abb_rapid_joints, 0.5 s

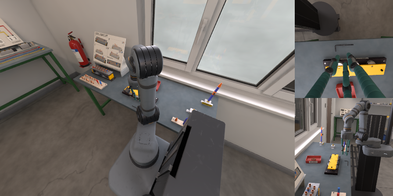R joints 66 -26 -5 131 -17 62 -7, 295 -287 99, 0 -2 -100, 75 66 -1, 30. Torso joints 628. Base. Head -59 49. Camera -20 102 669, 34 -56 -75, -86 -51 0
MoveAbsJ [65.5,-26.0,-4.8,131.4,-17.3,61.5,-6.8], vmax, fine, tool0;
g_MoveTo 29.5;
Set_torso [628.2];
Set_base [0.0,0.0,0.0];
Set_head [-59.1,49.0];

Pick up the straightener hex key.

MoveAbsJ [67.1,-37.0,0.2,135.1,-13.9,51.5,-42.5], vmax, fine, tool0;
